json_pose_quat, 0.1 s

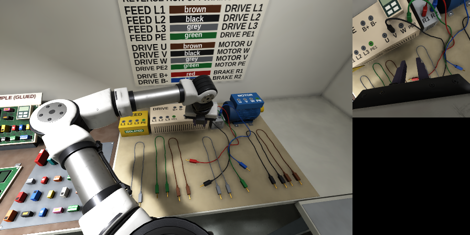R 697 -151 141, 31 -12 -95, -26 -97 3, 26. Base. Head -6 43. Camera 252 -8 606, 72 -7 -69, -10 -100 0
{"arm": {"position": [0.697, -0.151, 0.141], "rotation": [0.039, 0.978, -0.126, 0.161], "gripper": 0.026}, "base": [0.000, 0.000, 0.000], "head": [-0.099, 0.759]}

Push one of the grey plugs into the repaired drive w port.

{"arm": {"position": [0.675, -0.161, 0.139], "rotation": [0.029, 0.990, -0.109, 0.088]}}
